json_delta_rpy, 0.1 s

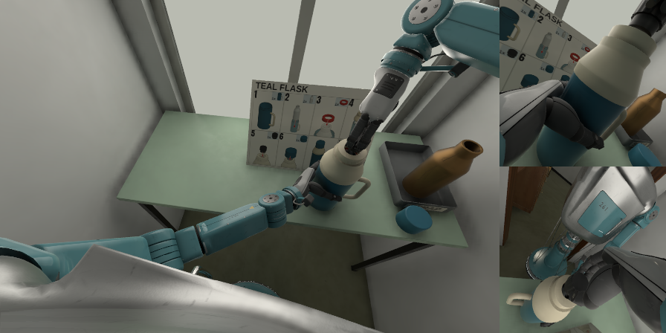R 496 -143 303, -1 0 -100, -89 46 1, 33, tips 15 23 124, 24 71 125, 6 70 125. L 486 -149 110, 22 -93 -31, -97 -23 -1, 96, tips 16 -2 126, 22 -117 114, 5 -115 122. Camera 133 18 643, 55 14 -83, 25 -97 0

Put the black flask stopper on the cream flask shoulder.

{"right": {"position": {"x": 0.3, "y": 0.1, "z": -0.8}, "grip": 0.19}, "left": {"grip": 0.88}}
